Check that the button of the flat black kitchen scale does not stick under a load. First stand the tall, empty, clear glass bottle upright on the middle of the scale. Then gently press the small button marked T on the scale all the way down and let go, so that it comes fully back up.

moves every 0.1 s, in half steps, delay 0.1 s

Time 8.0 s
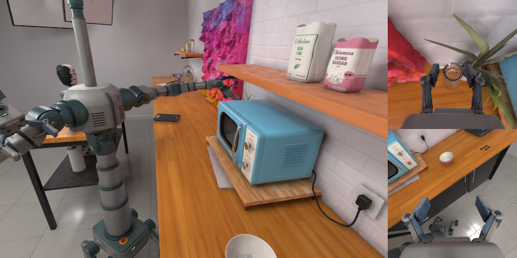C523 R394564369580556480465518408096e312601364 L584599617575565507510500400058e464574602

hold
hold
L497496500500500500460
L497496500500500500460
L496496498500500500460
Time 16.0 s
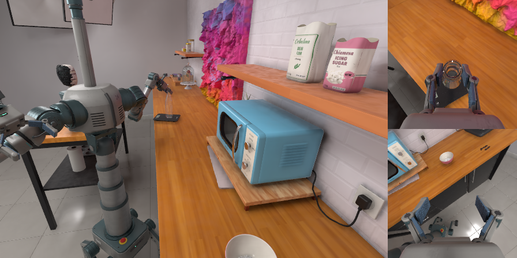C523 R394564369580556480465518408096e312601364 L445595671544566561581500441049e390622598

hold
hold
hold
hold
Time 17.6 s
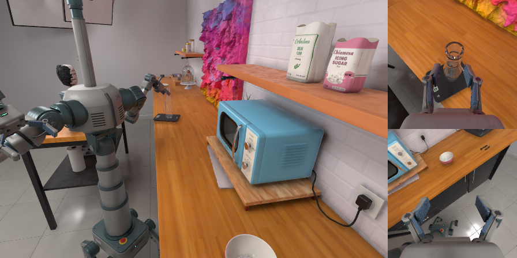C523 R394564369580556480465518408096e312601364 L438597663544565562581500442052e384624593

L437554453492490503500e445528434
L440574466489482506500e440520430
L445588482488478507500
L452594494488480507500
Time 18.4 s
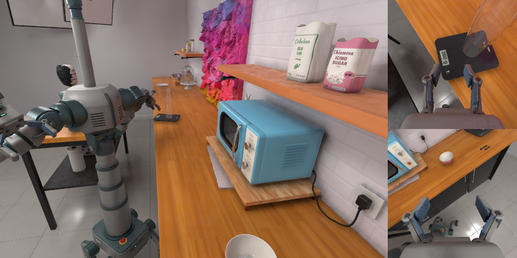C523 R393564369580556480465518408096e312601364 L417630655526575561592500461052e369636568

L497554510e510518477
L501544507e508514481
L502530506
L502520506
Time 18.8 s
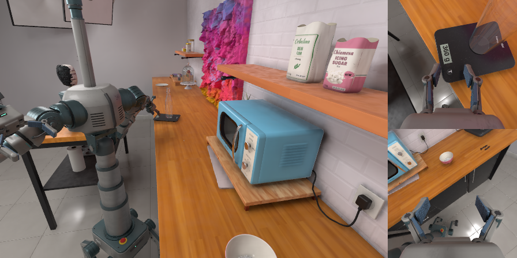C523 R393564369580556480465518408096e312601364 L417641657525575561593500463052e371640563

L502510503
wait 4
L501500502
L502500503
hold
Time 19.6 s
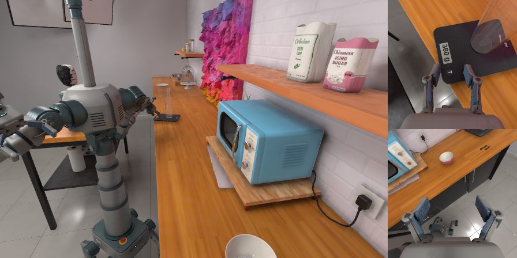C523 R393564369580556480465518408096e312601364 L417644658525575561593500463052e372640562

hold
hold
L498500501500500500460
L498502501500500500460
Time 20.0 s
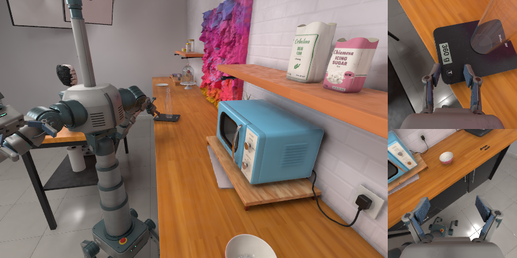C523 R393564369580556480465518408096e312601364 L417644658525575561593500463052e372640562

L497504502500500500460
L498504501500500500465
L498504501
L498504501
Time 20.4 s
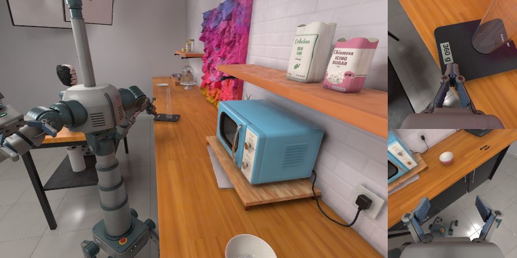C523 R393564369580556480465518408096e312601364 L416645658525575561593500463000e372641561

L498504501
L498504501
L500504500
L501504502
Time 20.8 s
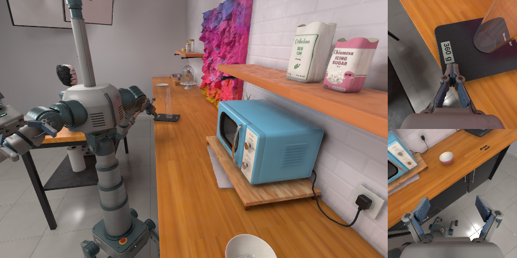C523 R393564369580556480465518408096e312601364 L415646658525575561593500463000e372641561

L501504502
L503504500
hold
L501502502
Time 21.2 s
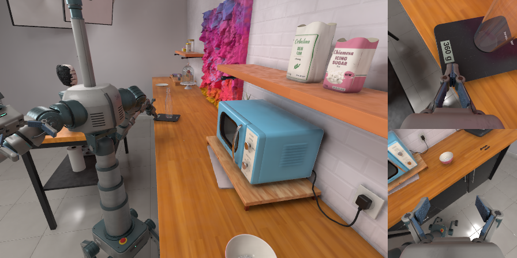C523 R393564369580556480465518408096e312601364 L416647658525575561593500463000e372641560

L501502502
L500504500
hold
L501504502
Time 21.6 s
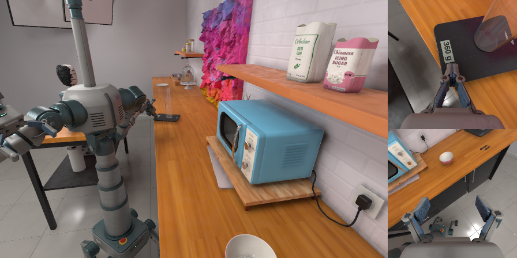C523 R393564369580556480465518408096e312601364 L416647658525575561593500463000e372641560

L501504502
L501506502
hold
L501500502
hold
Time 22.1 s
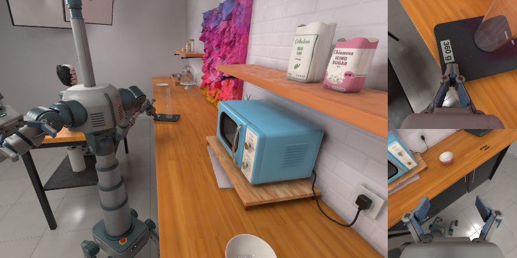C523 R393564368580556480465518408096e312601364 L416647658525575562593500463000e372641559

hold
hold
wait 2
L501488502
L501480502
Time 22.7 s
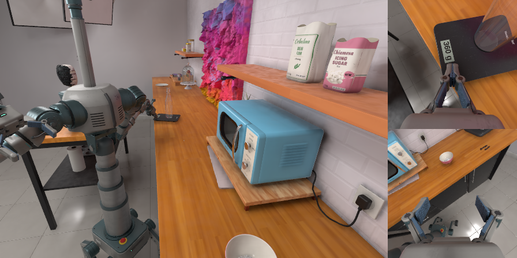C523 R393564368580556480465518408096e312601364 L416647658525575561593500463000e372641560

L501482502
hold
hold
hold
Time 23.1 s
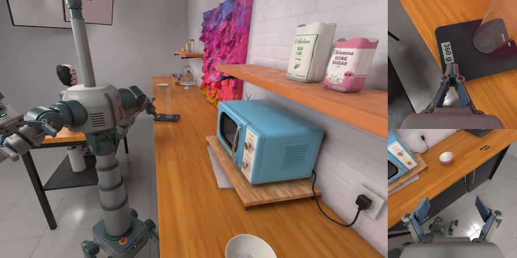C523 R393564369580556480465518408096e312601364 L415645658525575561593500463000e371640561

L500486500500500500540
L498470497500500500540
L491452489500500500540
L483438478498500501540
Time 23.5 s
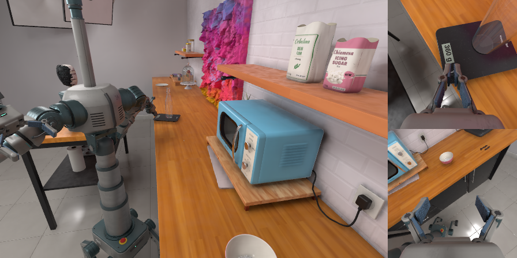C523 R393564369580556480465518408096e312601364 L415642658525575561593500463014e370639562

L470430462498500501525
L462430451e467482488
L460440450
L464452454
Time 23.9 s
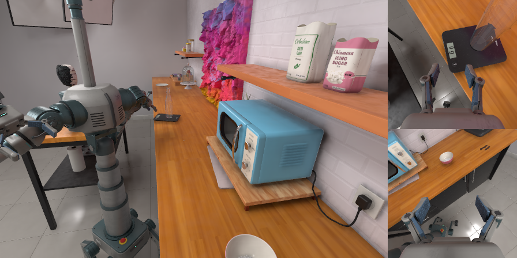C523 R393564369580556480465518408096e312601364 L409628650524575561593500463058e364635562

L473468465
L481480476
L491490489
hold
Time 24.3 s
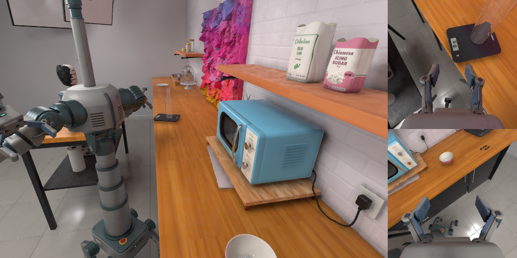C523 R393564368580556480465518408096e312601364 L403620642525575561593500463058e359632558

hold
hold
hold
hold
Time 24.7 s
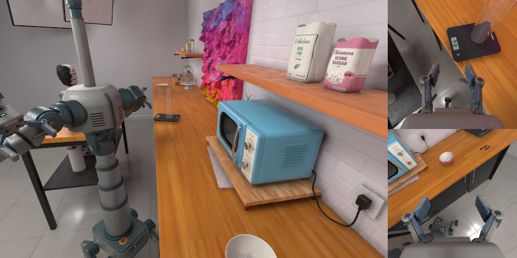C523 R393564369580556480465518408096e312601364 L402620642525575561593500463058e359632558

hold
hold
hold
L503498500
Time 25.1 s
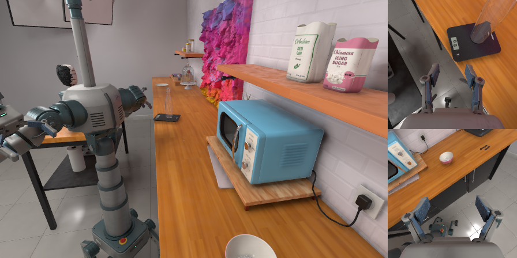C523 R393564369580556480465518408096e312601364 L402620642525575561593500463058e359632558

done
